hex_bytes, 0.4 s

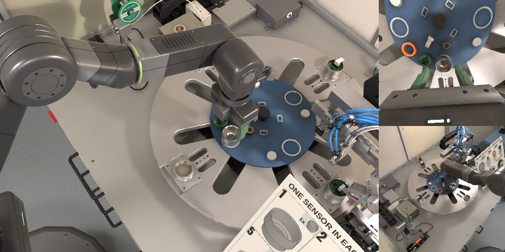R 79 804 478, 0 100 1, 57 1 -82, 62. Base. Camera 877, -2 86 51, 100 3 0

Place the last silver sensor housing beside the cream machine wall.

7F384181F7FB8007C26F6800800800
